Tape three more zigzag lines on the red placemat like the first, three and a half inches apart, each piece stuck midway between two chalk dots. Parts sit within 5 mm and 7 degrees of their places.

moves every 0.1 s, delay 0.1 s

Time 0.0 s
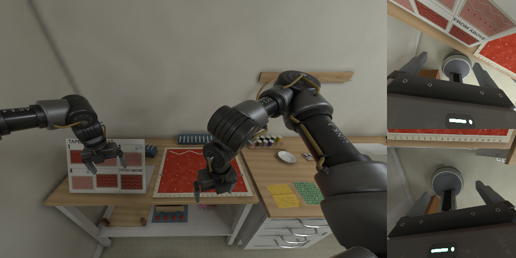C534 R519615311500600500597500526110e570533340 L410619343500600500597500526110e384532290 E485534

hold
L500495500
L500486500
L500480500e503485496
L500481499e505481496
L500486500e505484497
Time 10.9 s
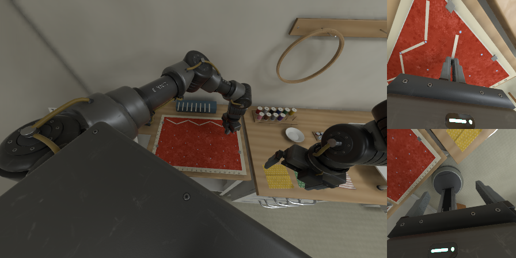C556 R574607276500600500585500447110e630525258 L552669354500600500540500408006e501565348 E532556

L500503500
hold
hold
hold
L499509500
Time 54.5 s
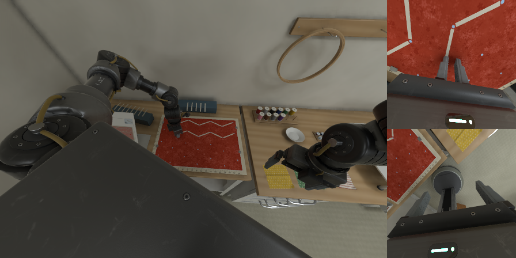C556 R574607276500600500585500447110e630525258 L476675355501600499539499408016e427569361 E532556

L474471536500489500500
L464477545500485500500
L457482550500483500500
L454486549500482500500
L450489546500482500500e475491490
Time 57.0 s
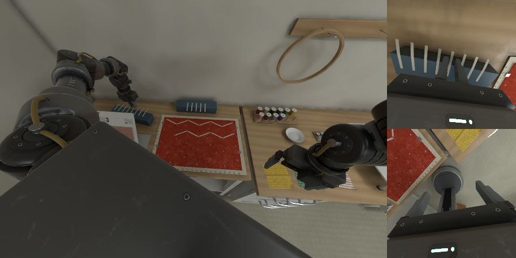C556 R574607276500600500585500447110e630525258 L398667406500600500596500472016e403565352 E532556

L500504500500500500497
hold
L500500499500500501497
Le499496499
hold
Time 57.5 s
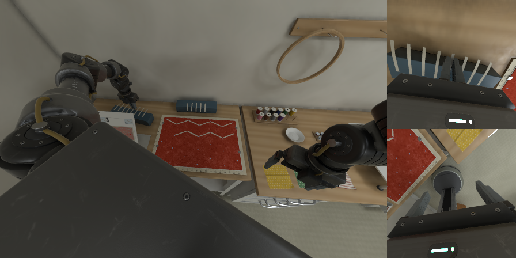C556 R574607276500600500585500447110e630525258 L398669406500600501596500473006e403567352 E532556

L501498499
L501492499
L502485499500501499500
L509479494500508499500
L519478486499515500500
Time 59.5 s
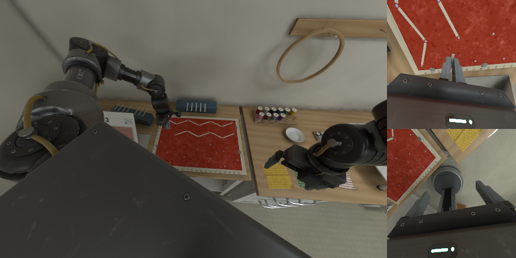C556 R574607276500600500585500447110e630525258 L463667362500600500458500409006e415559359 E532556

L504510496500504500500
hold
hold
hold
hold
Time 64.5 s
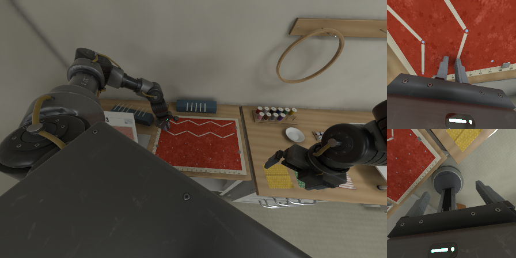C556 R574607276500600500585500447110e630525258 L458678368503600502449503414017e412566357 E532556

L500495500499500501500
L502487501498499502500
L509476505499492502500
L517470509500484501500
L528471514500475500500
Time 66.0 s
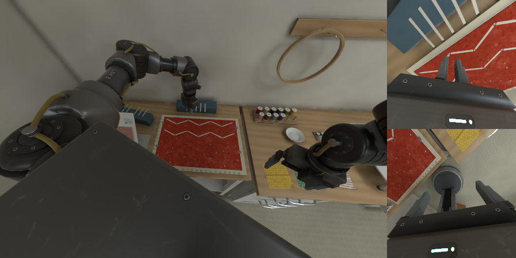C556 R574607276500600500585500447110e630525258 L498659389500600500567500425016e447562365 E532556

L538501520501465500500
L538503521501465500500
L537506520501466500500e562508485
L532509517502471499500e553506483
L525510514504478498500e537509485
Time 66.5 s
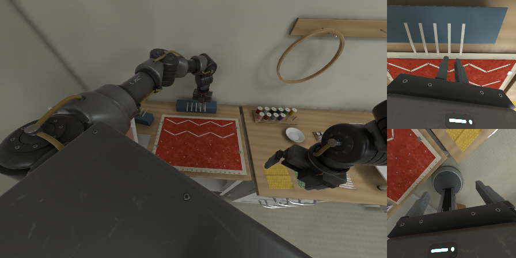C556 R574607276500600500585500447110e630525258 L517660399500600500597500477016e474567360 E532556

L513509508504488498500
L505507504503495499500
hold
hold
hold
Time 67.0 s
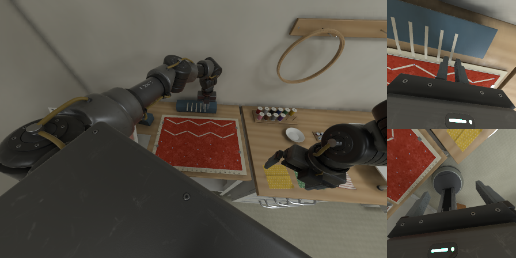C556 R574607276500600500585500447110e630525258 L522664402501600504600499493016e484571356 E532556

hold
L499507501501500499500
L497514501501500498497
L497515501
L499509501
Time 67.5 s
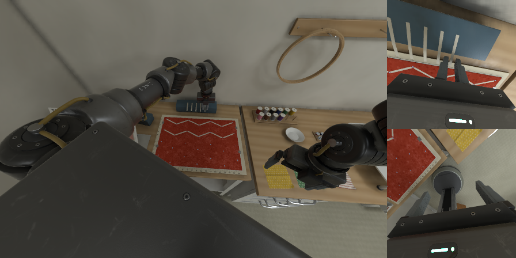C556 R574607276500600500585500447110e630525258 L521667402503600505600497493016e483573356 E532556

L501504500500500500497
hold
L500499500501500500497
hold
L499500500500500500497
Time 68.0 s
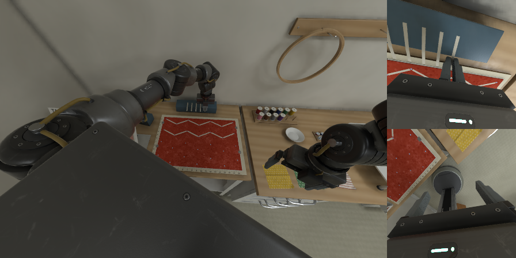C556 R574607276500600500585500447110e630525258 L521669402503600506600497493006e483574355 E532556

L500499500
L501493499
L501485498
L504479489497504501500
L508478477494510503500
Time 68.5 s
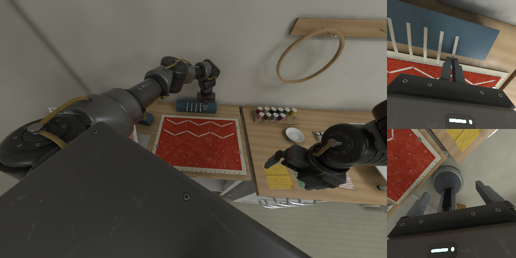C556 R574607276500600500585500447110e630525258 L521665402503600505600497493006e481572357 E532556

L516480462495518503500
L522486449498523502500
L525491441500526500500e491490506
L525496439500527500500e501493501
L525500437499528500500
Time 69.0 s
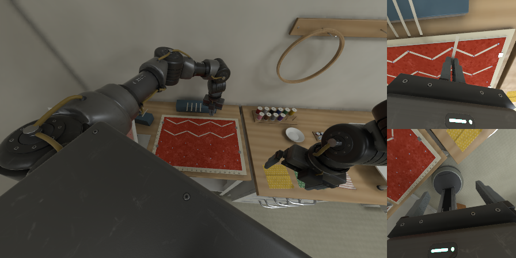C556 R574607276500600500585500447110e630525258 L531657379500600500591500458006e478566359 E532556

L526504437499528500500
L526507439499527500500
L527511438499527500500
L525515440500527500500e533510483
L524520442500526500500e534511480
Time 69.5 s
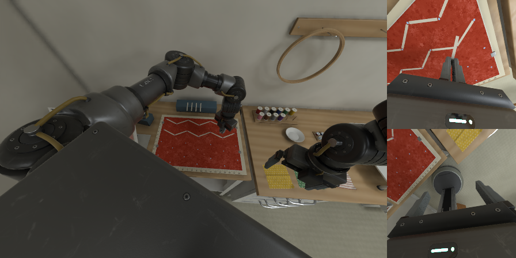C556 R574607276500600500585500447110e630525258 L544661348500600500561500421006e487567356 E532556

L519524454500520500500
L513525469499513500500
L506519485499507500500
L502511495
hold
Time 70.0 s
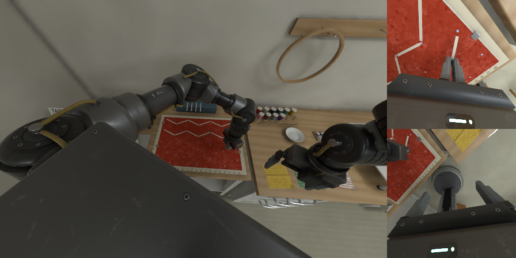C556 R574607276500600500585500447110e630525258 L551671331500600499538499407006e499574347 E532556

hold
hold
hold
L500500500
L500504500
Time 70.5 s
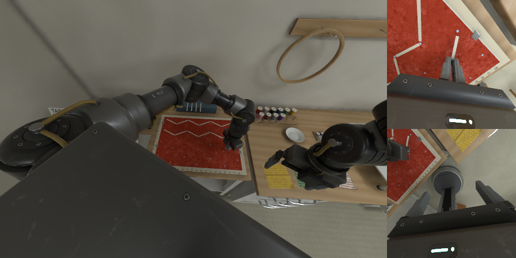C556 R574607276500600500585500447110e630525258 L551672331500600499538499408006e499575347 E532556

L500511500501500500500
L500516500
L500513499
L500508499500499500510
hold
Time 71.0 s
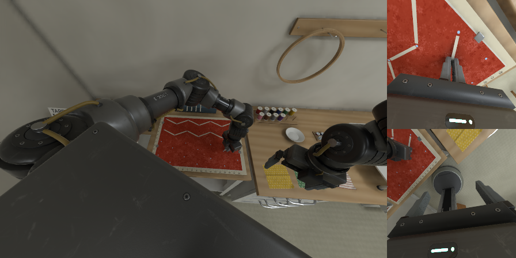C556 R574607276500600500585500447110e630525258 L551677331500600500538500408006e500578345 E532556

L500501500
hold
L499498501
L497492502501500501500
L495491504501500502500
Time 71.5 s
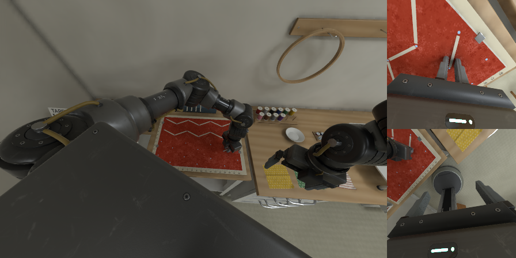C556 R574607276500600500585500447110e630525258 L551677331500600500539500408016e500579345 E532556

L494497506501500502500
L494505506501500502500
L496510504
L499509501
L500505500501500499500
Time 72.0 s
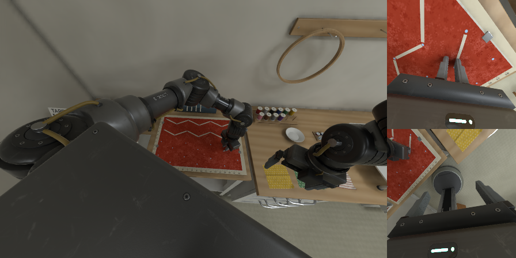C556 R574607276500600500585500447110e630525258 L549677333497600502539503408016e500578346 E532556

L500504500501501498500
L500503500501501497500
L500503500501500497500
hold
L500501500501500499500
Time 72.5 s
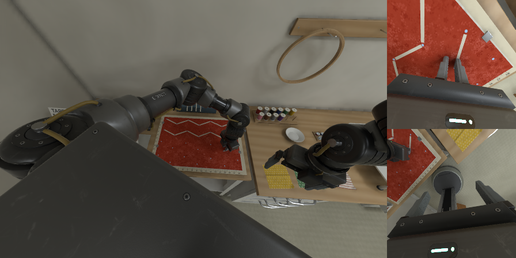C556 R574607276500600500585500447110e630525258 L549678334501600503538503408016e498579347 E532556

L501497501
L508495503
L520496508e517493491
L524501509
L516505507
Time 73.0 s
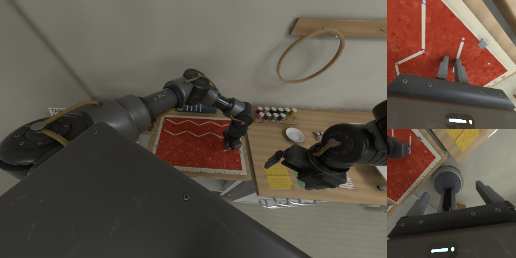C556 R574607276500600500585500447110e630525258 L554677336502600504538503408016e500577345 E532556

L505507502
L500504500499500501500
L499504500499500502500
L499503500499500504500
L499501500499500504500
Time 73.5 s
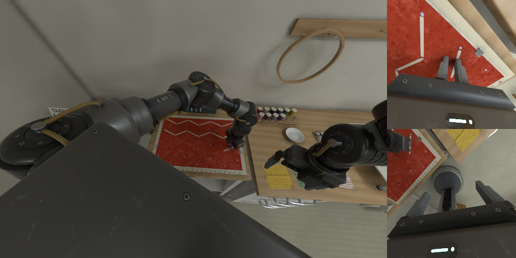C556 R574607276500600500585500447110e631525258 L557678337499600502538502408016e505578342 E532556

L500498501
L504496502
L510496505
L512500505
L508505503501500499500
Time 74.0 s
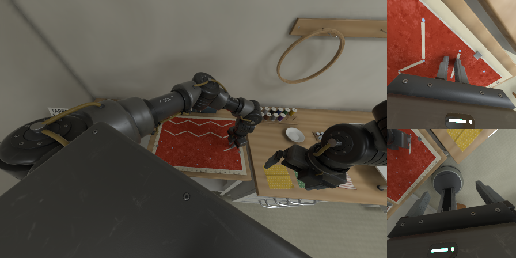C556 R574607276500600500585500447110e630525258 L559677338497600502538503408016e508577339 E532556

L503507500
hold
hold
hold
hold
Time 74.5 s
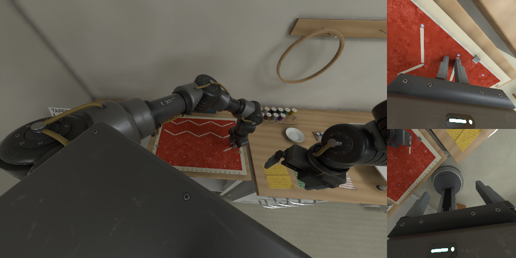C556 R574607276500600500585500447110e631525258 L560678338498600502538503408016e510578338 E532556

L500495500499500499500
L499486501498499498500
L494475510498495498500
L485470519499490499500
L475470533500484499500
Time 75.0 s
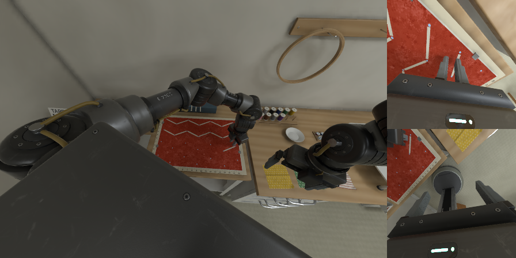C556 R574607276500600500585500447110e630525258 L558671340500600500542500409016e506575342 E532556

L467475544500478500500e463481528
L462481552500475500500
L461486553499474500500
L461489554500474500500
L461492553500473501500
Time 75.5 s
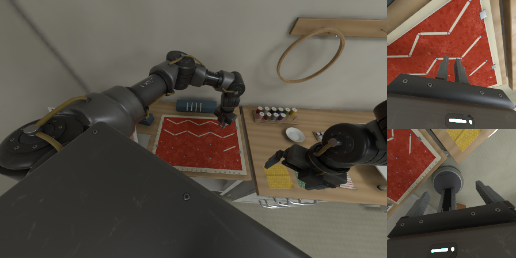C556 R574607276500600500585500447110e630525258 L541660364501600500574500433016e488567355 E532556

L461495553500473501500
L461498554500473500500
L460502555500473500500e484500504
L461506553500474500500e493502501
L469509543501479500500
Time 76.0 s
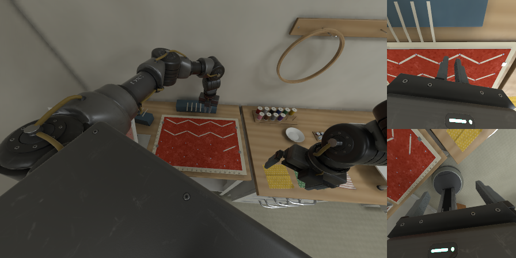C556 R574607276500600500585500447110e630525258 L521659391500600500597500475016e476567360 E532556

L477512530501485500500
L488510516501492500500
L496507507
L500503501501500500500
L500501500501500500500
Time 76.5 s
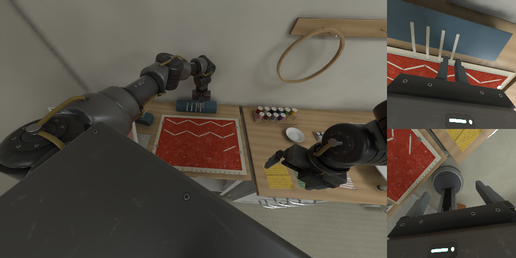C556 R574607276500600500585500447110e630525258 L513663403500600500600500493016e478570359 E532556

hold
hold
hold
L501507500501500500500
L501513500502500499497
L500514499
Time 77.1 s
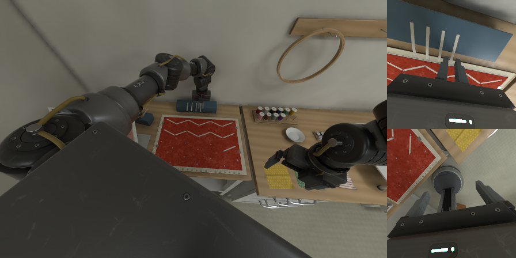C556 R574607276500600500585500447110e630525258 L513664403500600501600500494016e477571359 E532556

L500509500
L500505500500500500497
hold
L500499500500500500497
hold
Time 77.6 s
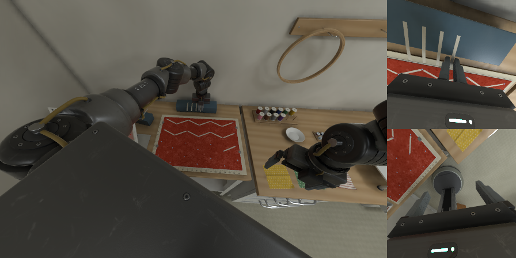C556 R574607276500600500585500447110e630525258 L513669402501600503600499493010e478574358 E532556

hold
L500498500
L500493500
L501486499500501500500
L502480492499508501500
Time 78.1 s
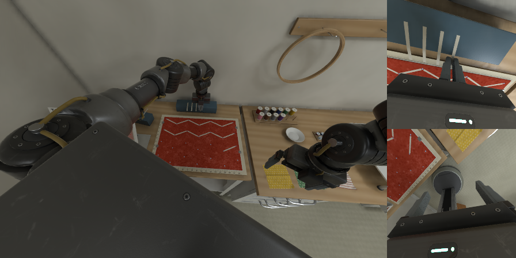C556 R574607276500600500585500447110e630525258 L513667403501600503600499493006e477573358 E532556

L504478482497516501500
L508481472498525501500
L510487463499531501500
L512492459500535500500e488487506
L511496459499536500500
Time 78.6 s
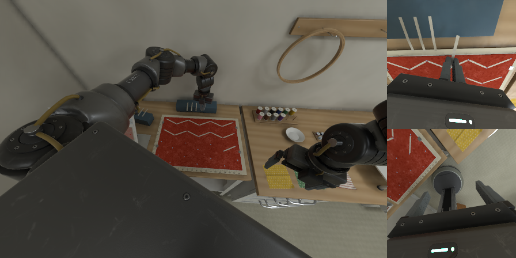C556 R574607276500600500585500447110e630525258 L517658392500600501593500462006e470566362 E532556

L512498459499536500500
L512500458499536500500
L512501459500536500500
L511503459500536500500
L511504459500536500500e513497498
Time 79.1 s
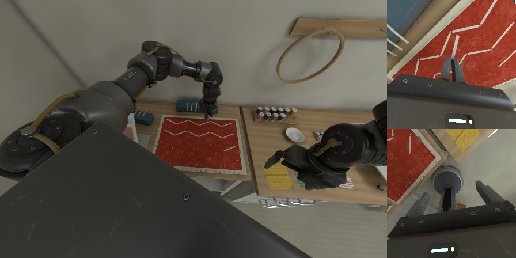C556 R574607276500600500585500447110e630525258 L522658372500600501552500415006e468562363 E532556

L512506459499536500500
L513507459499537500500
L512510459500536500500
L512514459500536500500
L511518461500534500500
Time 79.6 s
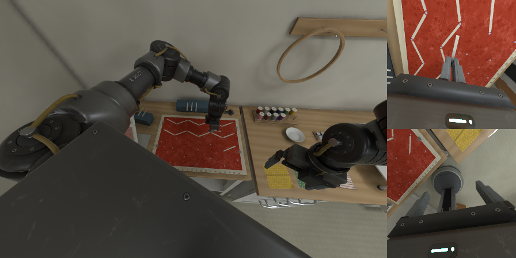C556 R574607276500600500585500447110e630525258 L528661351501600500490500400006e476562361 E532556

L509522468500528500500e522511490
L506524477500520500500
L503518488500511500500
L501510495
hold
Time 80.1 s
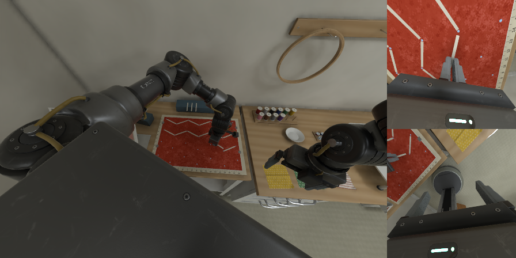C556 R574607276500600500585500447110e630525258 L532671337500600500449500414006e485569356 E532556

L500501500
hold
hold
hold
L500507501
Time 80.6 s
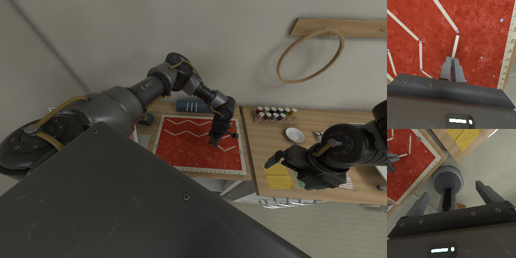C556 R574607276500600500585500447110e630525258 L532672337500600500449501414006e485569356 E532556

L499514501499500501500
L499515500
L500510500500500500510
hold
L500501500
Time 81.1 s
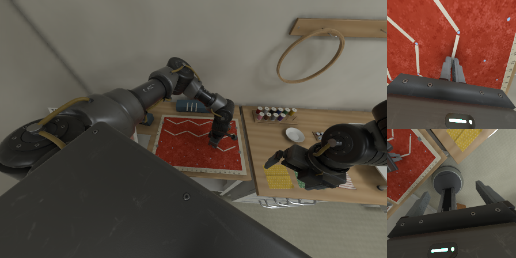C556 R574607276500600500585500447110e630525258 L532677337500600499449499414006e486573355 E532556

hold
L499499500
L498495499500500501500
L496491498500500502500
L494494495499500503500
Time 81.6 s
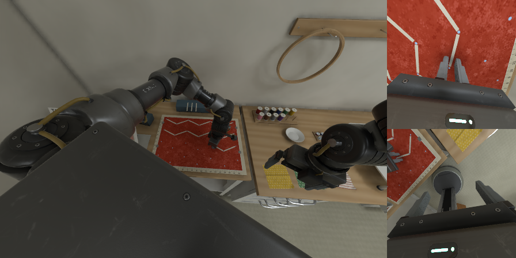C556 R574607276500600500585500447110e630525258 L532677337500600500449500414016e485573355 E532556

L492502494499500503500
L494508495
L497510498
L500507500499500499500
L500504500498500498500
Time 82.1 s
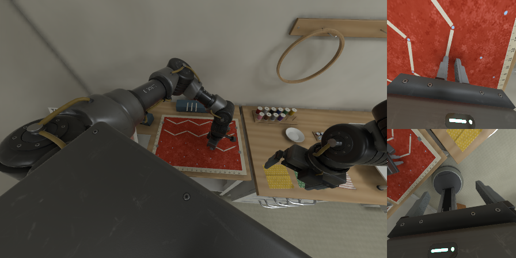C556 R574607276500600500585500447110e630525258 L529677335496600499449497414016e486573355 E532556

L500503500498500497500
L500503500498500497500
hold
L500502500499500499500
L501499499
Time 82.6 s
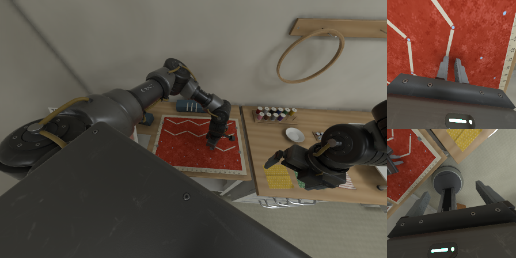C556 R574607276500600500585500447110e630525258 L530678335500600497449497414016e483574356 E532556

L503495498
L514495492
L523498486e524499490
L520504487
L509507495
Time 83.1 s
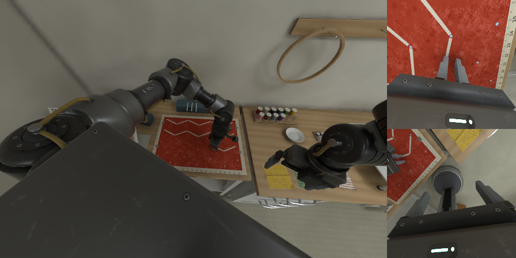C556 R574607276500600500585500447110e631525258 L535676332501600496449497414016e487573354 E532556

L501506500501499501500
L498503501501500502500
L498503501501500503500
L499502501502500504500
L499499501
